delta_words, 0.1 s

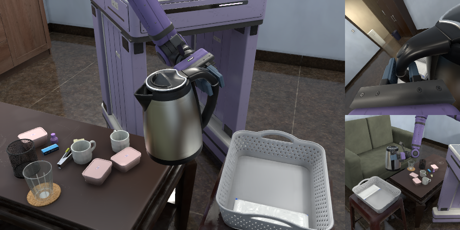R 100 367 733, 53 14 -84, -80 40 -44, 25. Camera 1213, 0 53 85, 100 0 0

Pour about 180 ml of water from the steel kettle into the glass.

R left 44 down 10 near 8 cw 7 tipright 3 close 25
